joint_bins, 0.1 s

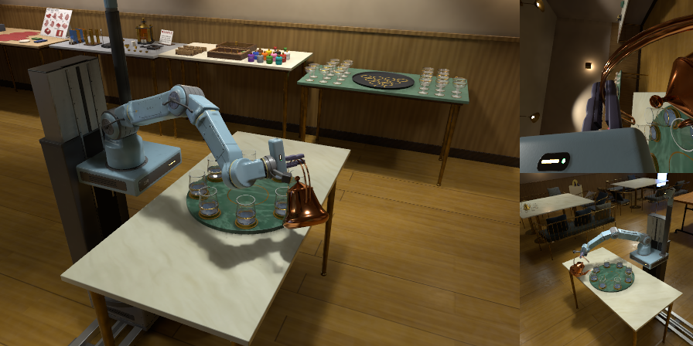R joints 11 62 -21 62 93 96 101, 822 -103 279, 72 69 6, 24 -17 -95, 6. Torso joints 486. Base. Camera 1141 -1176 827, -34 81 -47, 92 39 0

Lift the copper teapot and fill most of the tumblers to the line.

128 128 128 128 128 128 128 0 128 128 128 128
